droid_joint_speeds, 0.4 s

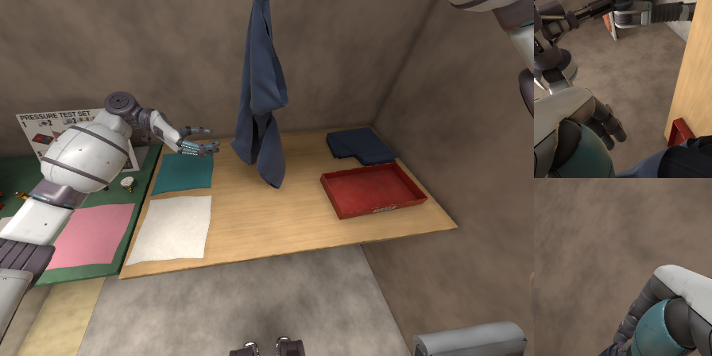R joints 109 46 -56 111 71 -65 33, 704 -58 685, 41 29 -87, 71 50 50, 0, tips 21 45 153, 26 62 154, 9 55 79. L joints 60 42 -35 90 131 -89 -150, 662 123 312, 29 -90 -31, 95 30 0, 70, tips 22 -13 153, 30 -104 154, 6 -103 154. Torso joints 525. Base. Camera 158 -9 695, 64 -7 -77, -12 -99 0

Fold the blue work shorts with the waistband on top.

[0.00, 0.00, 0.00, 0.00, 0.00, 0.00, 0.00, 1.00, 0.000, 0.000, 0.000, 0.000, 0.000, 0.000, 0.000, 0.000, 0.000, 0.20, -0.28, -0.18, -0.42, -0.01, -0.34, -0.25, 0.45, 0.000, -0.009, 0.000, -0.002, 0.010, 0.000, 0.000, 0.006, 0.000, 0.000, 0.000, 0.000, 0.000]
